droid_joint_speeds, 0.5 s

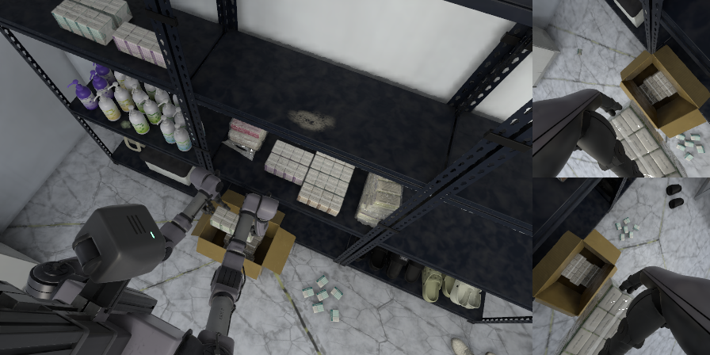R joints 35 -15 54 -1 -101 101, 532 -74 796, -16 72 -67, -17 -69 -70, 96, tips 15 -12 123, 25 98 126, 5 106 125, -11 40 66, -27 37 59. L joints 34 -14 55 3 -101 101, 532 70 796, -15 -76 -63, 18 -65 74, 96, tips 15 12 123, 26 -108 123, 5 -107 125, -11 -40 66, -27 -38 59. Torso joints 562. Base. Camera 175 -275 2152, 40 15 -91, 42 -91 3

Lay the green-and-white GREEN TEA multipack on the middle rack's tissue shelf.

[0.00, 0.00, 0.00, 0.00, 0.00, 0.00, 0.00, 0.000, 0.000, 0.000, 0.000, 0.000, 0.000, 0.000, 0.000, 0.000, 0.000, 0.000, 0.000, 0.000, 0.000, 0.000, 0.00, 0.00, 0.00, 0.00, 0.00, 0.00, 0.00, 0.000, 0.000, 0.000, 0.000, 0.000, 0.000, 0.000, 0.000, 0.000, 0.000, 0.000, 0.000, 0.000, 0.000, 0.000, 0.000, 0.000, 0.000, -0.112]
